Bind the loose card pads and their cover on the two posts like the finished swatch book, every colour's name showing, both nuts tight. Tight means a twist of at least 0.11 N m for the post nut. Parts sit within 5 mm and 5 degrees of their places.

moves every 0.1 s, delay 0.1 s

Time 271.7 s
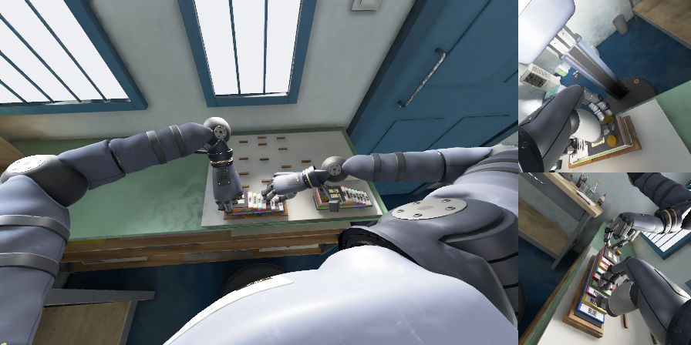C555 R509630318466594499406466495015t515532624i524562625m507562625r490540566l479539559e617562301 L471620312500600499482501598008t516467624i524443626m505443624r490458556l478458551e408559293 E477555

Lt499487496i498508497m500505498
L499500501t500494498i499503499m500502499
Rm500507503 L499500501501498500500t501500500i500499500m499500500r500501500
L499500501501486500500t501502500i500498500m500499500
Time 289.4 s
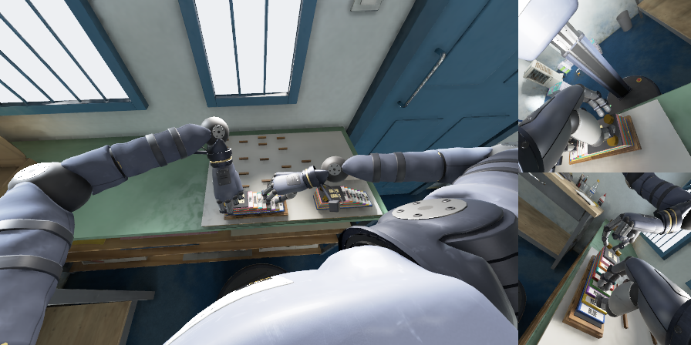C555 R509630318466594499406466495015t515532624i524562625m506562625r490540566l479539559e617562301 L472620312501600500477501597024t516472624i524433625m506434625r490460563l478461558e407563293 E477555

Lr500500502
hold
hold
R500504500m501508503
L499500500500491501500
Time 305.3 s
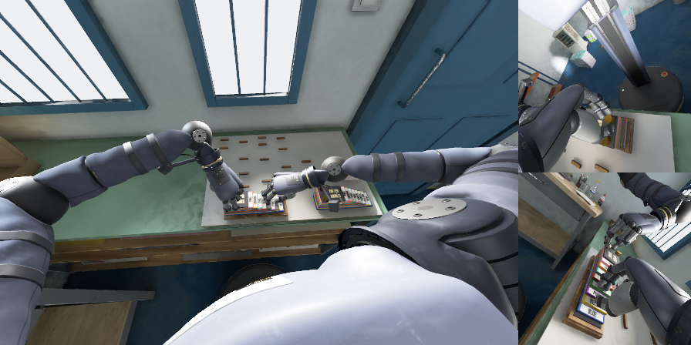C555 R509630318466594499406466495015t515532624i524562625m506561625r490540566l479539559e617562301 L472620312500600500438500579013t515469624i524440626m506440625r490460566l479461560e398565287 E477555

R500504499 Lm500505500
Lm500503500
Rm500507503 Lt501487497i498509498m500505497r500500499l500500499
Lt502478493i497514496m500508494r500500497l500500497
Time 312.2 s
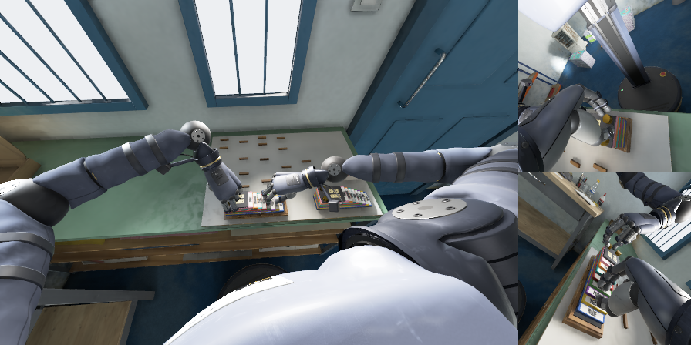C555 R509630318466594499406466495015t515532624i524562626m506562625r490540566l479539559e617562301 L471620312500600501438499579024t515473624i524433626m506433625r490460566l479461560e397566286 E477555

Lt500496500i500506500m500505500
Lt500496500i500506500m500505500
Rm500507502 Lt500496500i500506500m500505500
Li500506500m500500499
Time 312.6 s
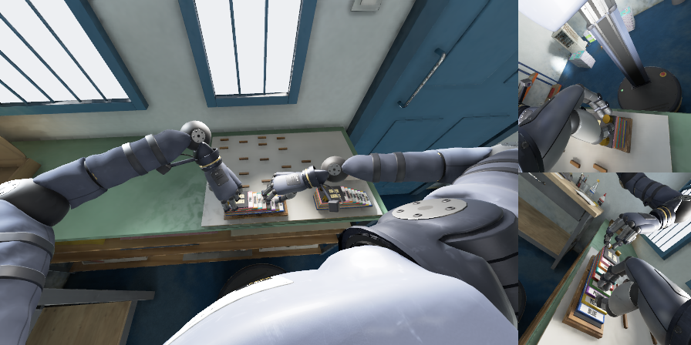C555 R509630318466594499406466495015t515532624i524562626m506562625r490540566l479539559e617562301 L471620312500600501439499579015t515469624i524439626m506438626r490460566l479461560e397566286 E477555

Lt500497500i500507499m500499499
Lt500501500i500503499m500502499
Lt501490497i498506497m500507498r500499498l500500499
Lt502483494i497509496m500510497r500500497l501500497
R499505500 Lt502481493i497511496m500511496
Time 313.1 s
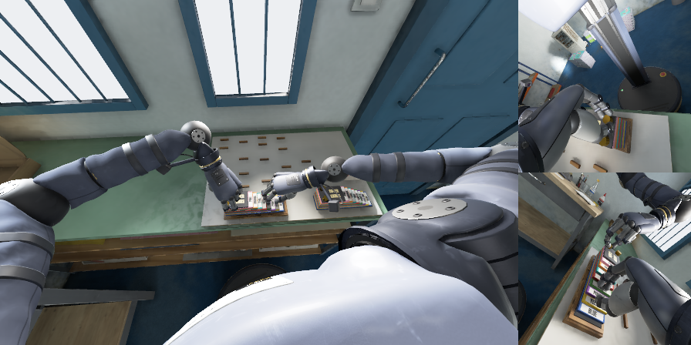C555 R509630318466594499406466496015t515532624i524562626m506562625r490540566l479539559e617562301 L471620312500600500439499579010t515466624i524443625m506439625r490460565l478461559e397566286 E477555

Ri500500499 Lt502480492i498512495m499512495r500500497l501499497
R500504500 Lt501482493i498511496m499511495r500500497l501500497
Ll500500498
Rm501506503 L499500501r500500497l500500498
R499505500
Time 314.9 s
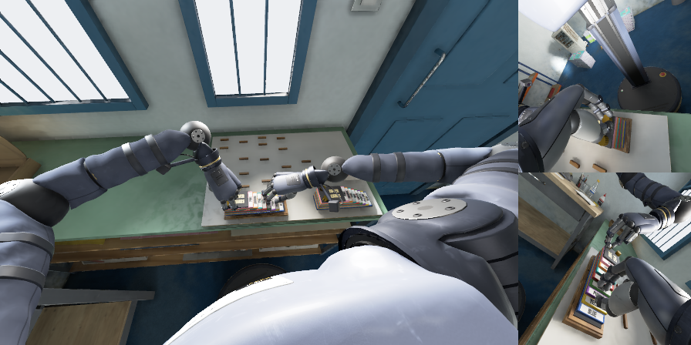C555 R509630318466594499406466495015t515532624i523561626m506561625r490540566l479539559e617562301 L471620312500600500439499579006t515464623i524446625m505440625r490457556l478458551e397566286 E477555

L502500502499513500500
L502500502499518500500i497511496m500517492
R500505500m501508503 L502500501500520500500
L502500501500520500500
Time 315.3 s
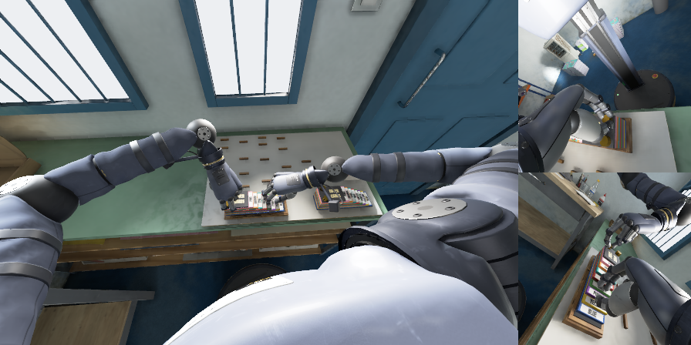C555 R509630318466594499406466495015t515532624i523561626m506561625r490540566l479539559e617562301 L471620312500600500452500588006t517464623i524446625m506440625r490457556l478458551e402566289 E477555

R500504500 L501500501500520500500
L500500501500514500500t496474488i496512494m498515492e511495507
Ri500500499 L500500501500506500500
hold
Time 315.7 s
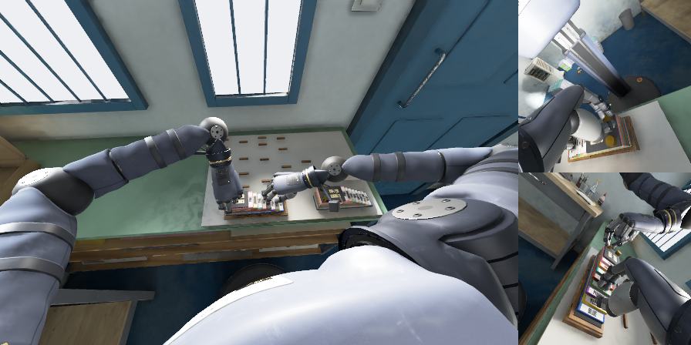C555 R509630318466594499406466495015t515532624i524562626m506562625r490540566l479539559e617562301 L471620312500600500476500597006t519464623i525445625m507440625r490457556l478458551e407565292 E477555

hold
Lt497478490i498512495m499514493
Rm500507503 Lt497490496i499505498m500506497
R499505499 Lt500501500i500499500m501500500
Lt500502500i499498500m501498500
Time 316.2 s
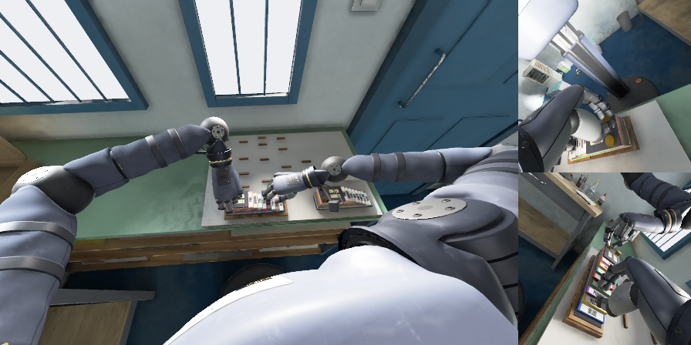C555 R509630318466594499406466495015t515532624i524562625m506562625r490540566l479539559e617562301 L471620312500600499477500597007t519464623i525444625m506440625r490457556l478458551e407565292 E477555

R500504500 Lt500503500i499497500m500497500
Lt499503500i499497500m500496500
Lt498506501i500492500m500494500r500501502l500501502
Lt497505501i500491500m500496500r500502506l500501503
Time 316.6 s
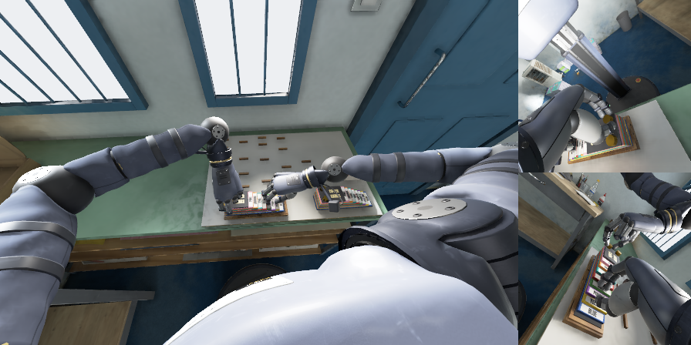C555 R509630318466594499406466495015t515532624i524562625m506562625r490540566l479539559e617562301 L471620312500600500477500597015t519468623i524440625m506436625r490457556l478458551e407564292 E477555

R499505500 Li500494500r500501504l501503504
Lt498501500i500498500r500503504l501501505
R499504500 Li500501500r500502504
Lt499501500l500500503
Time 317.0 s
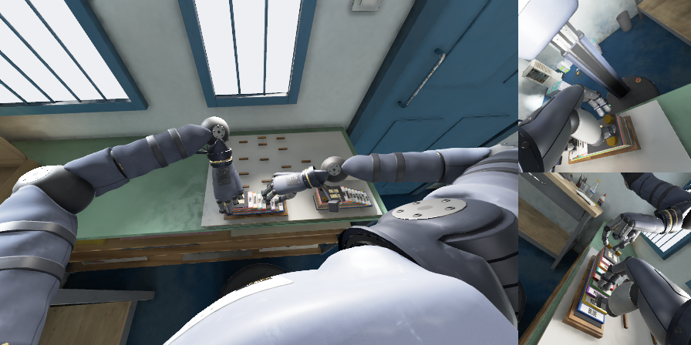C555 R509630318466594499406466495015t515532624i524562625m506562625r490540566l479539559e617562301 L471620312500600500477500597024t516472624i524433625m506433625r490460562l479461557e407564292 E477555

hold
Rm501507504 Lr500500502l500500501
Lr500499501
Lr500499501
Lr500499501
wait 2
R500504499 L501501500500484500500
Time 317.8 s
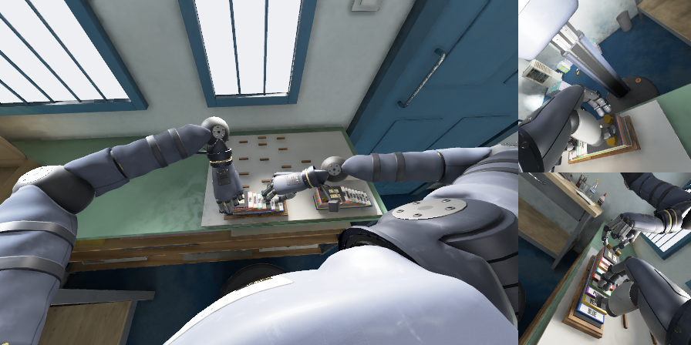C555 R509630318466594499406466495015t515532624i524562625m507561625r490540566l479539559e617562301 L471620312500600500477500597025t516473624i524433625m506433625r490460566l478461559e407564292 E477555

Rm500508503 L501500500501468499500
L500500500501468499500e475502485
L499500500500477499500
L500500501500488500500
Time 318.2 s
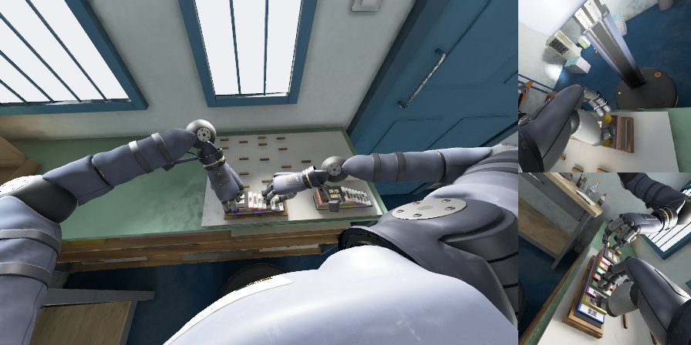C555 R509630318466594499406466495015t515532624i524562625m506562625r490540566l479539559e617562301 L472620312500600501443499582025t516473624i524433625m506433625r490460566l478461559e400566288 E477555

L500500501500496500500
hold
hold
hold
Rm500506503 L500500500
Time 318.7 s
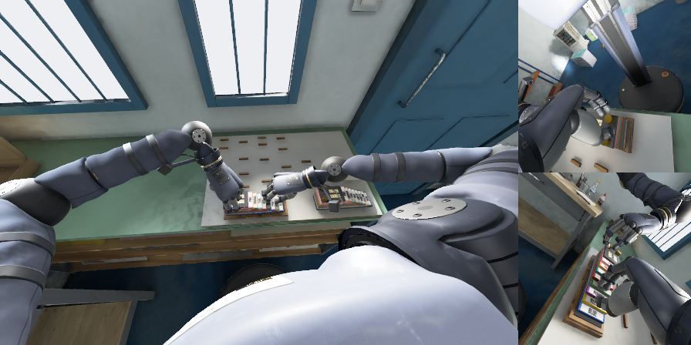C555 R509630318466594499406466495015t515532624i524562625m506562625r490540566l479539559e617562301 L472620312500600500437499578025t516473624i524433625m506433625r490460566l478461559e398566286 E477555

Lt499495500i500505500m500504500
hold
Rm501506503 Li500505500m500505500
Lt500496500i500505500m500505500
Lt500501500i500505500m500505500
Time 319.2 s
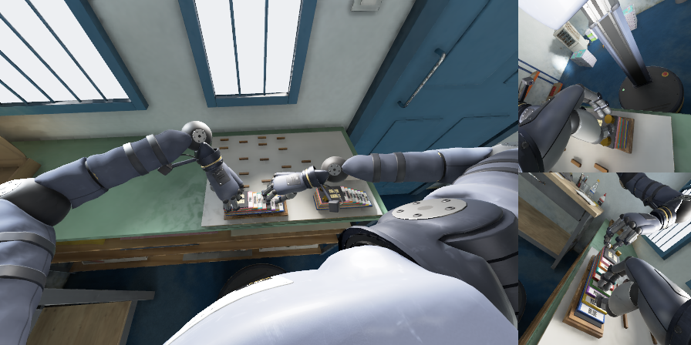C555 R509630318466594499406466495015t515532624i524562625m506562626r490540566l479539559e617562301 L472620312500600500437500578017t515469624i524438625m506437625r490460566l478461559e398566286 E477555

Li500506500m500505500
Li499500499m500505500
Rm500506502 Lm500505500
Lm500503500
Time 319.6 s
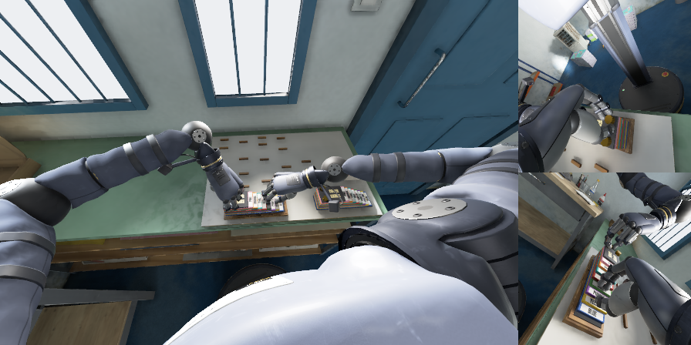C555 R509630318466594499406466495015t515532624i524562625m506562626r490540566l479539559e617562301 L472620312500600500437500578013t515470624i524441626m506443625r490460566l478461559e398566286 E477555

Lt501486496i499509498m499505497r500500499
Lt503475491i498515496m499510494r500500497l501500497
Lt503471488i497517494m499513492
Lt504476491i497516494m500510495r500500497
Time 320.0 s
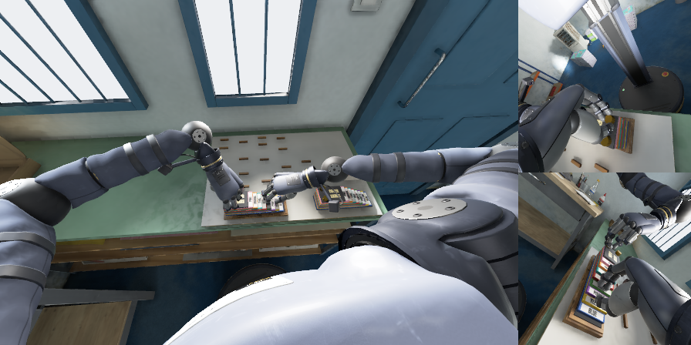C555 R509630318466594499406466495015t515532624i524562625m506562625r490540566l479539559e617562301 L472620312500600501437500578008t514467624i524442626m506446624r490460565l479461558e398566286 E477555

R499504500 Lt505473489i496518493m499510495r500500497l500500498
Lt506470487i496520492m499511494l500500498
Rm501505503 Lr500500497l500499498
L498500500500504500500t506477491i497517493m500506497r500500497l501499498
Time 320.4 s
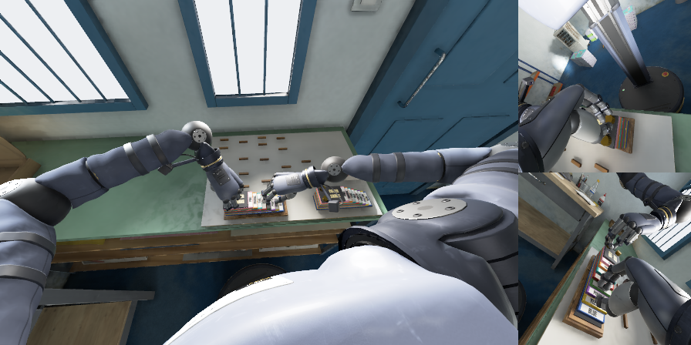C555 R509630318466594499406466495015t515532624i524562625m506562625r490540566l479539559e617562301 L472620312500600500437500578006t513466624i523442626m505448624r490460561l479461555e398566286 E477555

L498500500499512500500t506473489i496519492m500507496l500499498
L497500499499519500500t506470486i496521490m500509495r500499497l500499498
L497501499500521500500t506467484i496523489m500510494
L497501499500521500500i497524489l500499499
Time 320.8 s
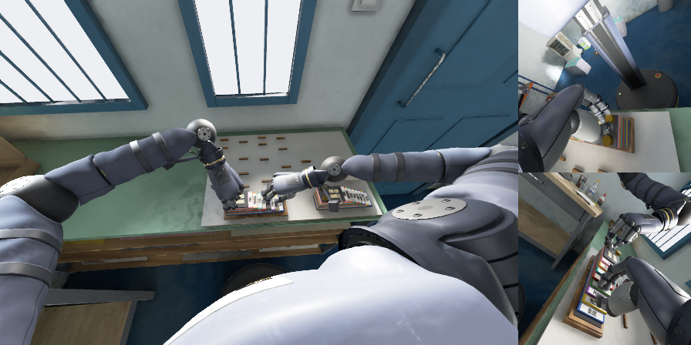C555 R509630318466594499406466495015t515532624i524562625m507562625r490540566l479539559e617562301 L472620312500600500450501586006t515466624i523441626m506449623r491460558l479459552e401566288 E477555

L496500499500522500500m499508495r499499499l500499499
L496500499500518500500
L497500500500509501500t502467484i496525488m500506496r499498499
Rm500505503 Li497526488m500504498
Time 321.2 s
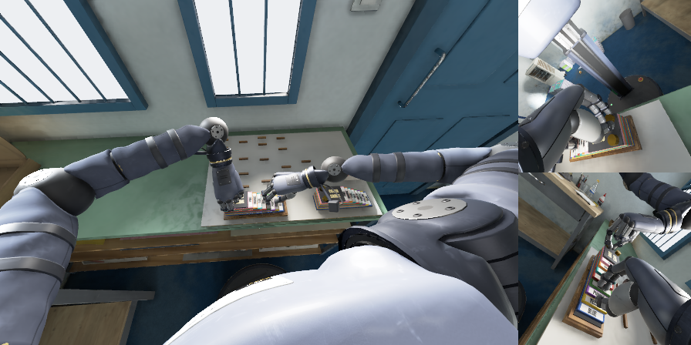C555 R509630318466594499406466495015t515532624i524562625m507562625r490540566l479539559e617562301 L472620312501600499477501597005t517465624i522440626m505451622r490458556l478458551e407566292 E477555

hold
hold
Rm500505502 L499500500t500468484m500502499
hold
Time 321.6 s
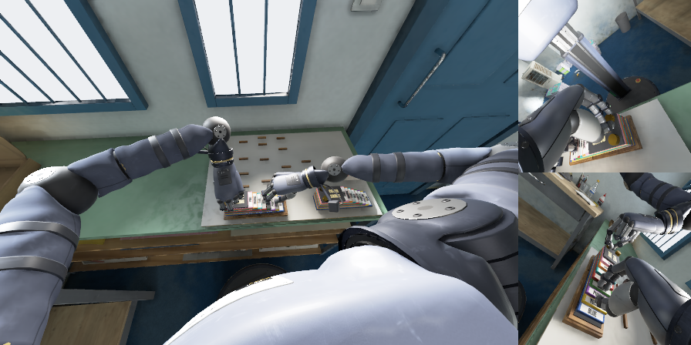C555 R509630318466594499406466495015t515532624i524562625m507562626r490540566l479539559e617562301 L472620312500600499479501598004t518465624i524441626m505452622r490457556l478458551e408565292 E477555

hold
hold
Rm500505503 L499500500500500500500t500468484i495526487m501501500
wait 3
Lt499476490i496521491m500500501
Lt499491497i499507498m500500501
Lt500501500i500499500m500499500
Lt500502500i499498500m500497500
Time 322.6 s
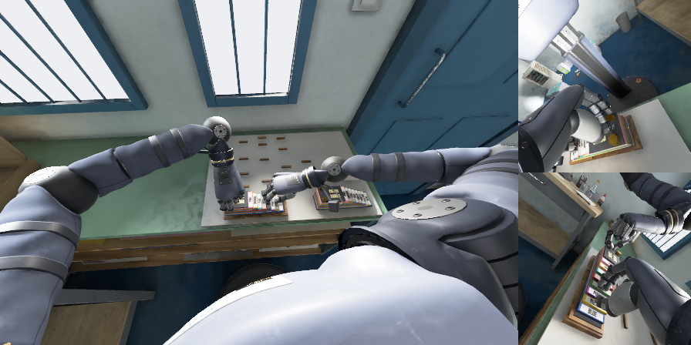C555 R509630318466594499406466495015t515532624i524562625m506562625r490540566l479539559e617562301 L472620312500600499478501598005t518466624i525440626m506452623r490457556l478458551e408565292 E477555

Lt500502500i499497500m500496500
Rm500505502 Lt499503500i499496500m500494501
Lt498508500i500493499m501483503r500502504l501502503
Lt498505500i500496499m501479503r500501504l500501503
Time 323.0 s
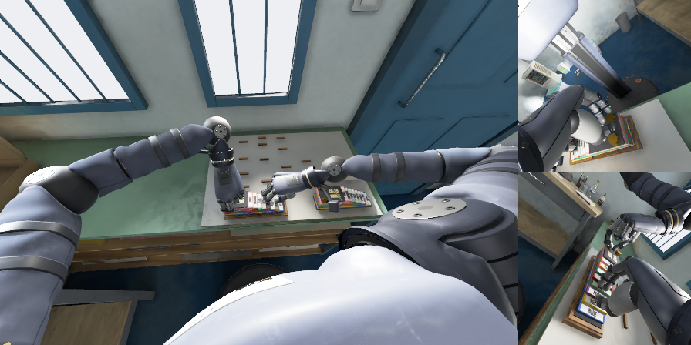C555 R509630318466594499406466495015t515532624i524562625m506562625r490540566l479539559e617562301 L472620312500600499478501598012t517470624i524435626m505450621r490457556l478458551e408565292 E477555

Lt498502500i500499499m501479503r500502507l501502505
Lt499500501m500495502l500501503
Lt499500501m500502501r500500503
Lm500505500r500500502l500500502
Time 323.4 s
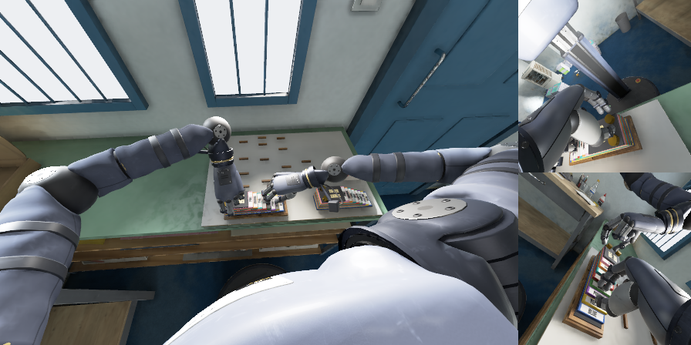C555 R509630318466594499406466495015t515532624i524562625m506562625r490540566l479539559e617562301 L472620312500600499479501598026t516473624i524433625m506429626r490460563l478460556e408565292 E477555

Lr500500502
Lt499501500
Rm500506503 Lr500500502l500500502
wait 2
L498497500t499502500
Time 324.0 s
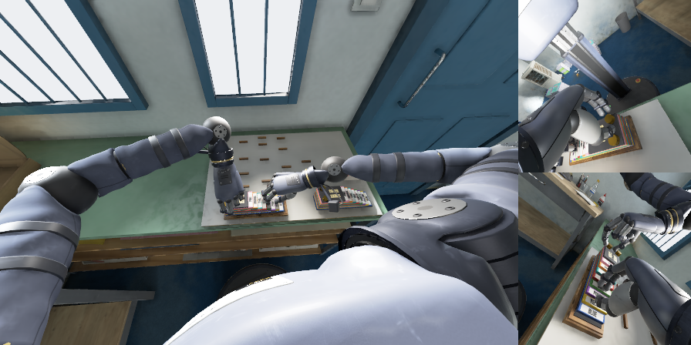C555 R509630318466594499406466495015t515532624i524562625m506562625r490540566l479539559e617562301 L472620312500600499479501598024t515472624i524433625m506433625r490460566l478460559e408565292 E477555

L497493499501501500500l501501500
R500504500m501506503 L498490499501499500500t500501500
L499489499500496500500t500499500
L499490502500490500500
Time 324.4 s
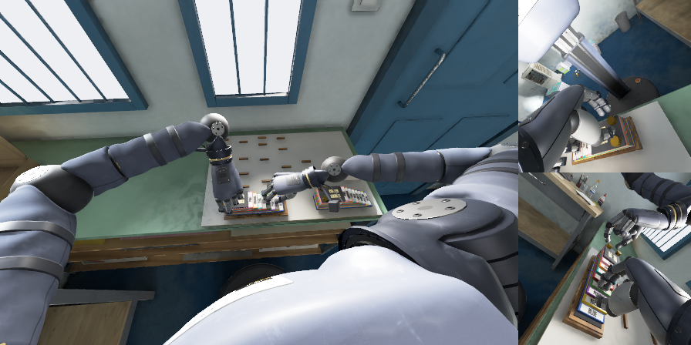C555 R509630318466594499406466495015t515532624i524562625m506562625r490540566l479539559e617562301 L472617312500600500477500597026t514474624i524433625m506433625r490460566l479461559e407564292 E477555

L499493504500483500500
L498497506500473499500
L498500507500464499500e476503485
L498500508500458499500e472502481
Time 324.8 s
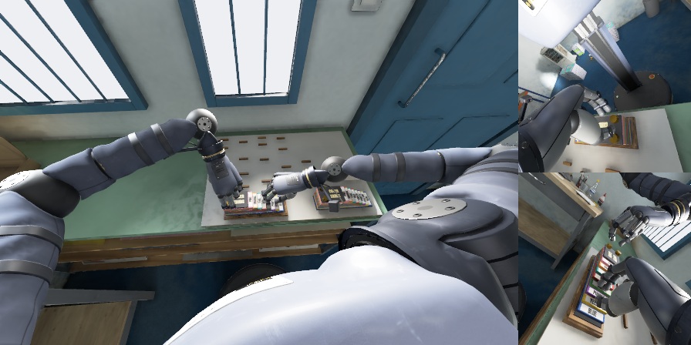C555 R509630318466594499406466495015t515532624i524562625m507562625r490540566l479539559e617562301 L471614313500600501448499585025t515473624i524433625m506433625r490460566l479461559e402564289 E477555

L498500509500455499500e471500479
L498500509500455499500
L498500509500455500500
L499500509500457500500
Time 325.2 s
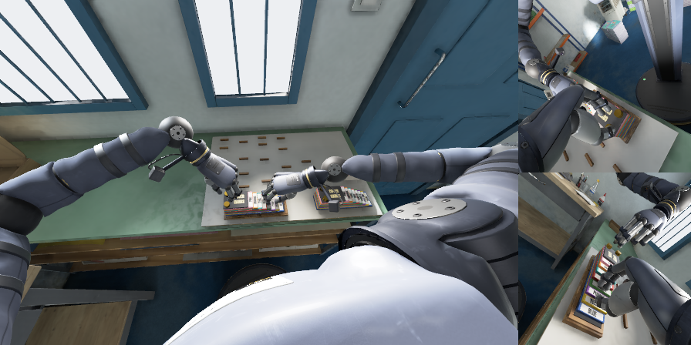C555 R509630318466594499406466495015t515532624i524562625m507562625r490540566l479539559e617562301 L471614317500600500406500535025t515473624i524433625m506433625r490460566l479461559e390564281 E477555

L499500508501460499500
Rm500505503 L499500507501466499500e484490486
L499500505500473499500
L499500504500482499500
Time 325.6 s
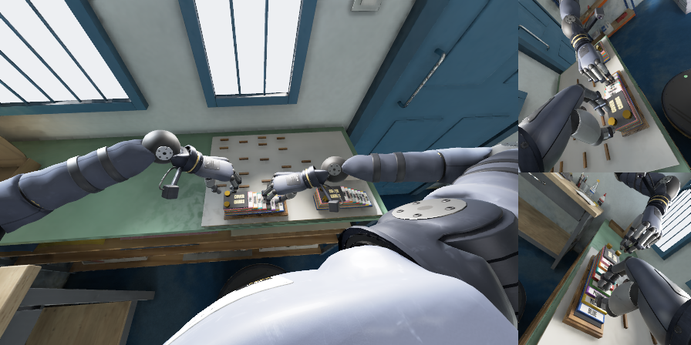C555 R509630318466594499406466495015t515532624i524562625m506562625r490540566l479539559e617562301 L471614320500600501402500481025t515473624i524433625m506433625r490460566l479461559e382562274 E477555

L500500502500490500500
L499500501500495500500
Rm500506502
hold
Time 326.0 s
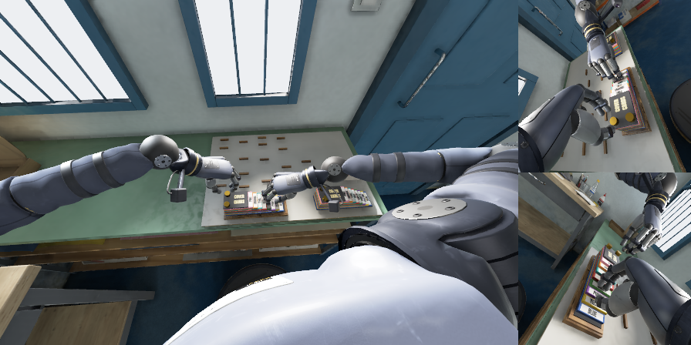C555 R509630318466594499406466495015t515532624i524562625m506562626r490540566l479539559e617562301 L471614321500600500406500467025t515473624i524433625m506433625r490460566l479461559e380560273 E477555

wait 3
L499501500
hold
Rm500505503
hold
hold
Lt500501500i500498501m500501500
Lt500509502i499489503m499508496
Lt500523502i497475502m499519478
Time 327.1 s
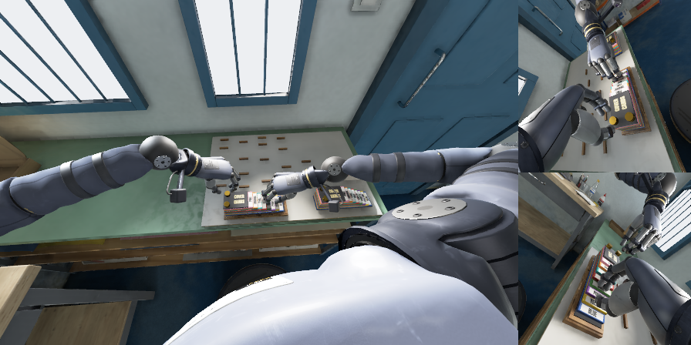C555 R509630318466594499406466495015t515532624i524562625m506562625r490540566l479539559e617562301 L471614321500600501406500467025t515473624i524433626m506433625r490460566l479461559e380561272 E477555

Rm501505502 Lt500533499i493469498m499520462
Lt501530497i494474496m499513459
Lm500505476
Li497494498m501501488
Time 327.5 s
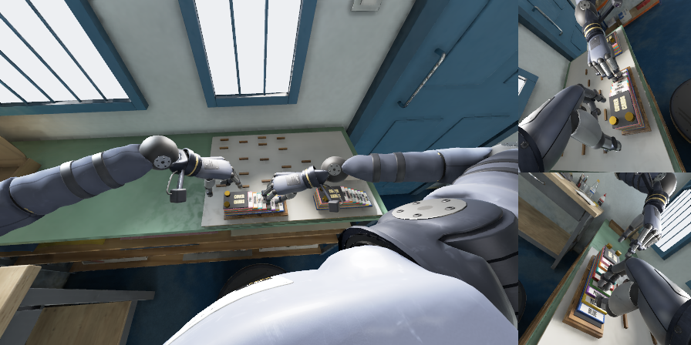C555 R509630318466594499406466495015t515532624i524562625m506562625r490540566l479539559e617562301 L471614321500600501406500467061t515505625i519401626m505455587r490460566l479461559e380561272 E477555

Lm501500495
hold
hold
L500501501t499487501i499508501
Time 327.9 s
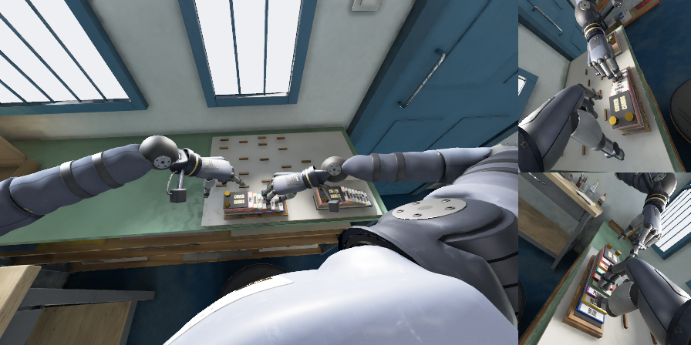C555 R509630318466594499406466495015t515532624i524562625m507562625r490540566l479539559e617562301 L471614321500600501406500467072t515512623i516395624m506456575r490460566l479461559e380561272 E477555

R500503499 L501502501t499484501i499511501
L501504501499500501500t500486501i500513501
Rm500504503 L501504501t500488500i500513500
L501505501500500500500t500486500i500513500
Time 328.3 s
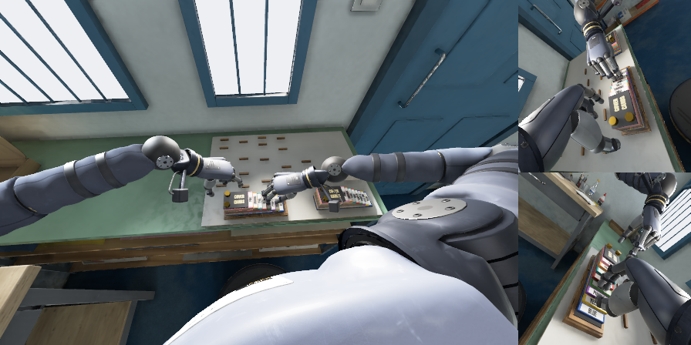C555 R509630318466594499406466496015t515532624i524562625m507562625r490540566l479539559e617562301 L471615321499600500406499467049t515496624i515408625m506456575r490460566l479461559e381561273 E477555

L500506500t500487500i500512500
L499507500t500489500i500513500
L499507500t500491500i500512500
R500504500m500505502 L500507500t500492500i500511500
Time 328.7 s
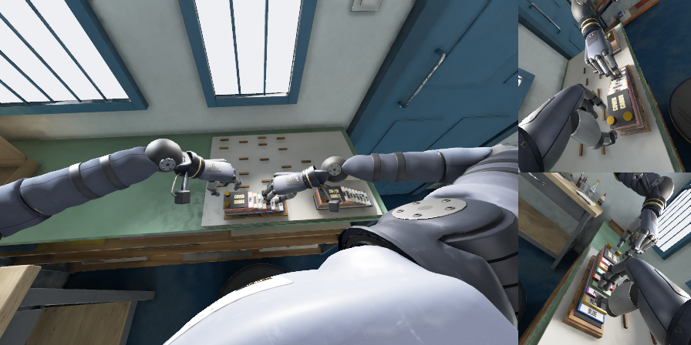C555 R509630318466594499406466495015t515532624i524562625m506562626r490540566l479539559e617562301 L471618321500600500406500467026t515481625i515425625m506456575r490460566l479461559e381562273 E477555

L500506500t500493500i500505500
L500505501t500497500i500504500
L500503501t500498499i500504499
Lt501488497i502514497m500500497r500500498l500499498
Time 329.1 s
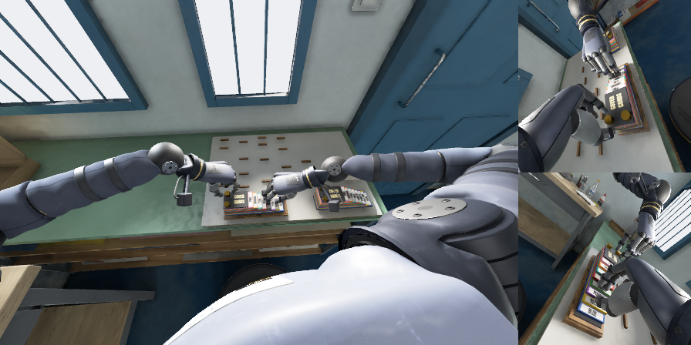C555 R509630318466594499406466495015t515532624i524562625m506562626r490540566l479539559e617562301 L471620321500600500406500467015t515474625i515433625m507456574r490460566l479461559e381564273 E477555

L499501500t501495499i501504499m500500499r500500499l500499500
Lt501489497i501509497m500500498r500500497l500499498
Rm501504502 Lt500505501i499493501m500500502r500500501l500500501
Lt500503501i499497501
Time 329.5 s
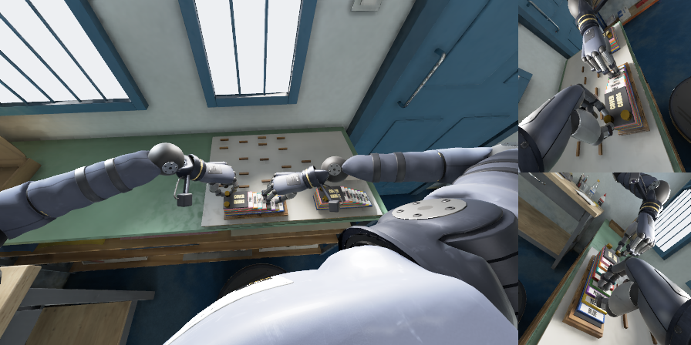C555 R509630318466594499406466495015t515532624i524562625m506562626r490540566l479539559e617562301 L471620321500600500406500467005t515468623i516439624m507456573r490460564l479460558e381564273 E477555

Lt500496499i500504499m500500499r501500500l500501500
Lt501487497i502513497m500500497r500500497l501500497
Lt501485496i502515496m500500497
R500505499 Li502513496m500500497r500500497
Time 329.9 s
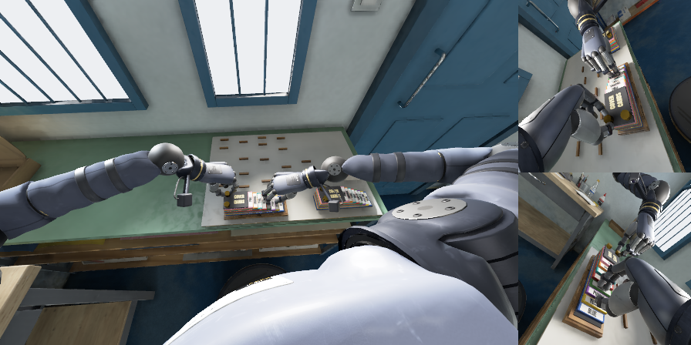C555 R509630318466594499406466495015t515532624i524562625m507562626r490540566l479539559e617562301 L471620321500600500406500467005t515467623i516439624m507456572r490460564l479461557e381564273 E477555

Lt502486496i502514495m500500497r500500497l500500498
R500504499m500504502 Lm500500497l500500498
Lm500500497r500500497l500499498
Lm500500497l501499498
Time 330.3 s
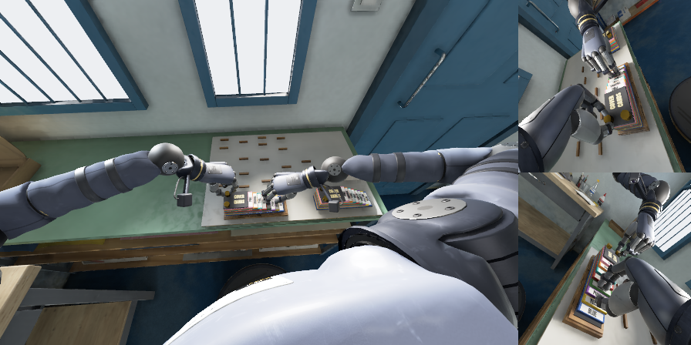C555 R509630318466594499406466495015t515532624i524562625m506562625r490540566l479539559e617562301 L471620321500600500406500467004t515467623i516440624m507456568r490460560l479460554e381564273 E477555

R500505500 Lm500500497r500499497l500499498
hold
Rm500504502 Lm500500497l500499498
Lm500499498r499499499
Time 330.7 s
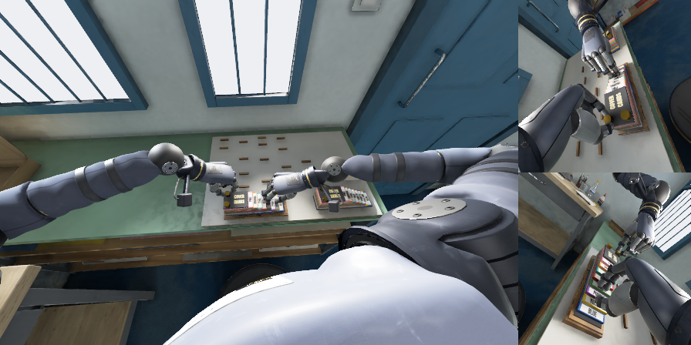C555 R509630318466594499406466495015t515532624i524562625m506562625r490540566l479539559e617562301 L471620321500600500406500467004t515467623i516440624m507456565r490459557l479459552e381564273 E477555

hold
R500505500
Lr500499499
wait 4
Lt501491497i501509497m500500501r500500501l500500501
Lt500504500i500496500m500500502r500501502l500501502
Lt500505500i500495500m500500503r500501503
Lm500500503l501501502
